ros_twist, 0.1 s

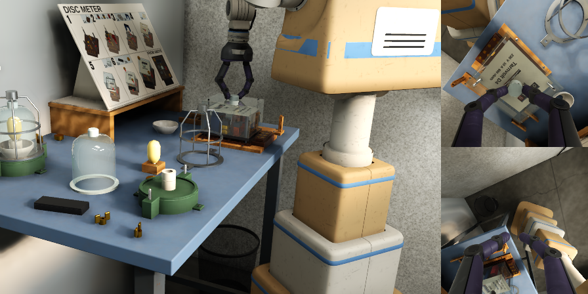R 302 -176 230, 0 0 -100, -96 -27 0, 15, tips 0 -16 146, 0 15 147. L 292 179 133, 1 0 -100, 8 100 0, 22, tips 0 20 145, 0 -18 145. Base. Camera -868 858 413, 83 -46 -31, -47 -88 5

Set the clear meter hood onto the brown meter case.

right_twist: {linear: {x: 0.000, y: 0.000, z: 0.000}, angular: {x: 0.00, y: 0.00, z: 0.00}}
right_gripper: {position: 0.015}
right_thumb: {thumb_x: 0.000, thumb_y: 0.000, thumb_z: 0.000}
right_index: {index_x: 0.000, index_y: 0.000, index_z: 0.000}
left_twist: {linear: {x: -0.001, y: -0.002, z: -0.020}, angular: {x: 0.00, y: 0.00, z: 0.00}}
left_gripper: {position: 0.007}
left_thumb: {thumb_x: 0.000, thumb_y: 0.000, thumb_z: 0.000}
left_index: {index_x: 0.000, index_y: 0.000, index_z: 0.000}
cmd_vel: {linear: {x: 0.000, y: 0.000}, angular: {z: 0.00}}
